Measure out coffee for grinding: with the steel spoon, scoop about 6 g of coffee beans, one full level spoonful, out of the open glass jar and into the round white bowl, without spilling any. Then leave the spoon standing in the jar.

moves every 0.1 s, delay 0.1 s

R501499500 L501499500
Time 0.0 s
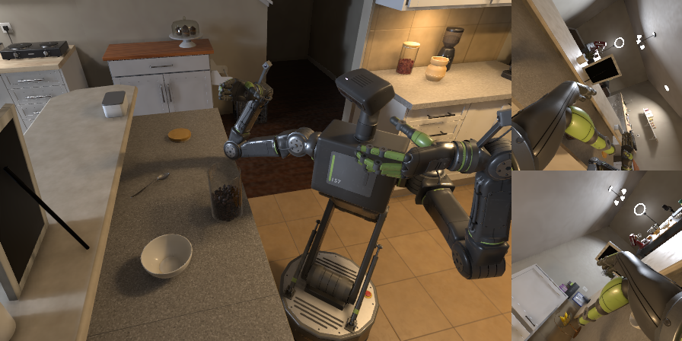C536 R490596480512483402405468494096t515488623i521606624m504606625r487607622l472604602e479684534 L565582384433490573573476564096t515512623i521394624m504394625r487393622l472396602e635654363

R501497500 L501497500
R501491500e500492500 L502492500e500493500
R502484500e500485500 L502485500e501486500
R502478500e500479500 L502478499e500479500
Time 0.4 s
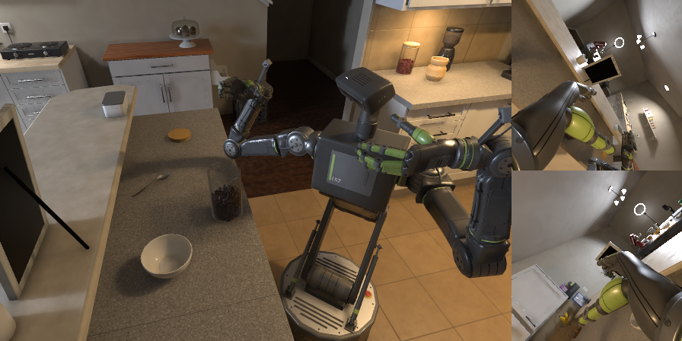C536 R490594480512483402405468494096t515488623i521606624m504606625r487607622l472604602e479682534 L565579384433490573573476564096t515512623i521394624m504394625r487393622l472396602e635653363

R502473499e499474501 L501474499e499474500
R501472499e499472502 L501472500e499473500
R501475500e499476501 L501476500e500476500
R501480501e500481499 L502480500e500481500
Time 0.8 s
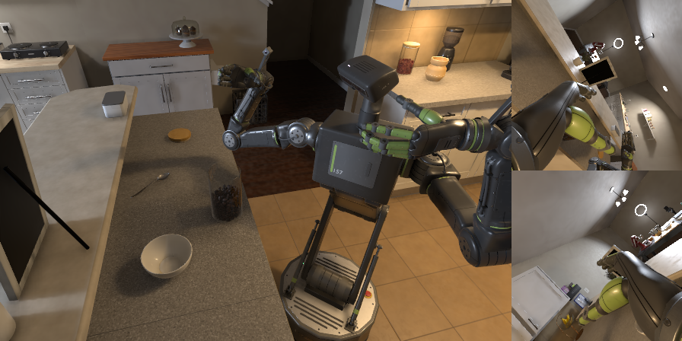C536 R490583480512484402405468494096t515488623i521606624m504606625r487607622l472604602e479671535 L564568384433490573573476564096t515512623i521394624m504394625r487393622l472396602e635642363

R502481500e501482499 L502481500e500482500
R502479500e501481500 L502480500e500480500
R502476500e500478500 L502477500e500478500
R501476500e500477500 L502476500e500477500
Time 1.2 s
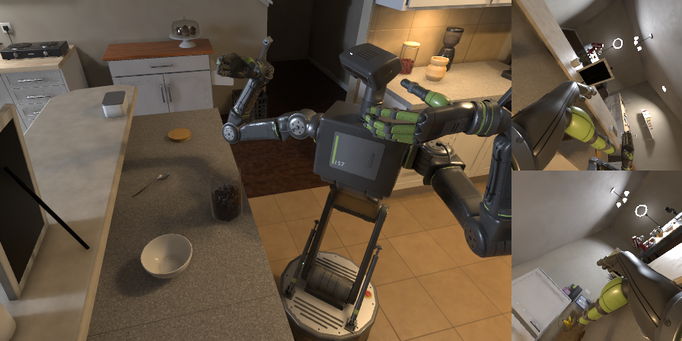C536 R490573480512483402405468494096t515488623i521606624m504606625r487607622l472604602e479660535 L565558384433490573573476564096t515512623i521394624m504394625r487393622l472396602e635631363

R501478500e500479500 L501478501e501478500
R502482501e501484499 L501482501e501483500
R502488501e502491497 L502489501e501489500
hold
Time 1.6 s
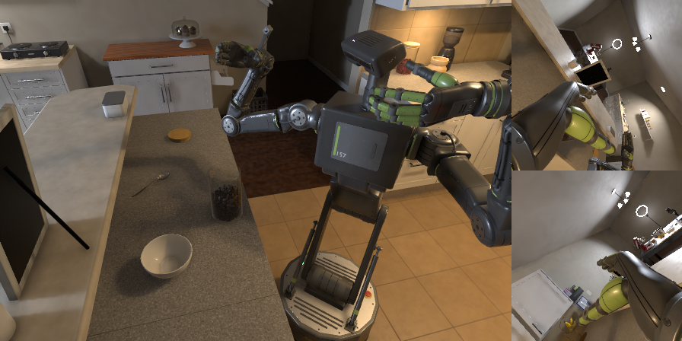C536 R490566480512483402405468494096t515488623i521606624m504606625r487607622l472604602e479654535 L564551384433490573573476564096t515512623i521394624m504394625r487393622l472396602e635625363

hold
hold
hold
hold
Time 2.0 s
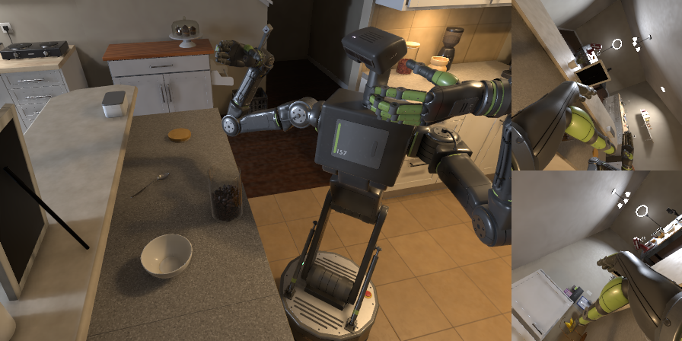C536 R490566480512483402405468494096t515488623i521606624m504606625r487607622l472604602e479653534 L564551384433490573573476564096t515512623i521394624m504394625r487393622l472396602e635624363

hold
R502499500i501500500r500495501
Rm501500500r500472499l501485506
Ri502500500m502500500r501440477l505454502
Rr502442452l507437477
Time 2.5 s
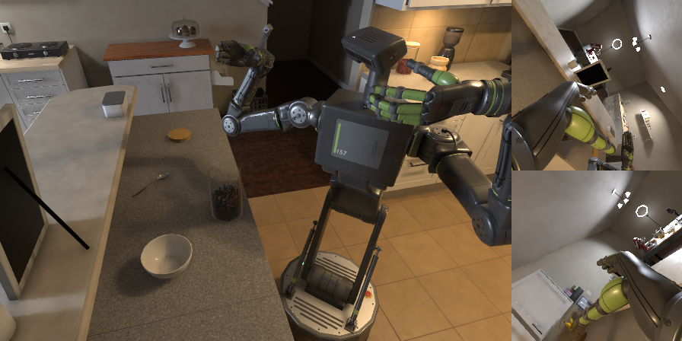C536 R490566480512483402405468494096t515488623i522605624m504606625r487597623l472601604e479653534 L564551384433490573573476564096t515512623i521394624m504394625r487393622l472396602e635624363

Rr505467448l506453454
Rr502492472l504483460
Rr500500489l501499481
Rr500501496l500502495
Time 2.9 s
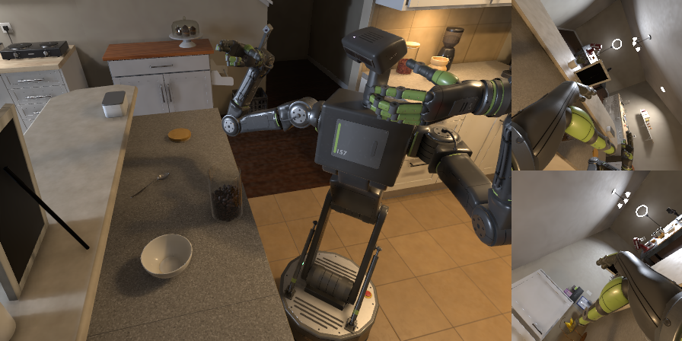C536 R490566480512483402405468494096t515488623i523606624m506606625r490540570l478538567e479653534 L564551384433490573573476564096t515512623i521394624m504394625r487393622l472396602e635624363

Rl501500496
Rr500500498l501500498 Li501500500r500505501
Rl500500498 Lm501500500r500528499l501515506
Rl500500499 Li502500500m502500500r501560478l505546502
